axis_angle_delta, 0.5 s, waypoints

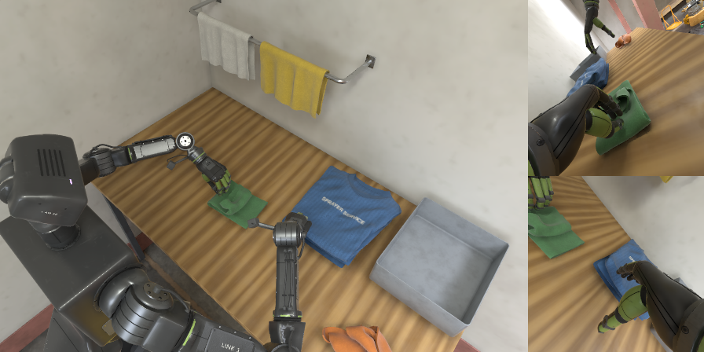R 499 -248 939, 2 1 -100, 93 37 3, 96, tips 15 -12 123, 21 106 124, 4 106 125, -13 107 122, -27 102 103. L 517 105 851, 2 -28 -96, -9 96 -28, 4, tips 15 -38 124, 21 -56 125, 4 -58 125, -12 -57 122, -28 -60 109. Base. Camera 11 -575 1924, 48 43 -76, 67 -75 0

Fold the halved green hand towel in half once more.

right position: 0.0 0.0 0.0; gripper: 9.5; thumb: 0.0 0.0 -0.1; index: 0.0 0.0 0.0; middle: 0.0 -0.1 0.1; ring: 0.0 0.0 0.0; little: 0.0 0.2 -0.1
left position: 0.0 0.0 -0.8; rotation: -0.86 -0.01 0.52 0.3; gripper: 0.5; thumb: 0.0 0.2 0.1; index: 0.0 -0.1 0.0; middle: 0.0 0.1 0.0; ring: 0.0 0.0 0.0; little: 0.0 0.1 0.0
base: 0.0 0.0 0.0
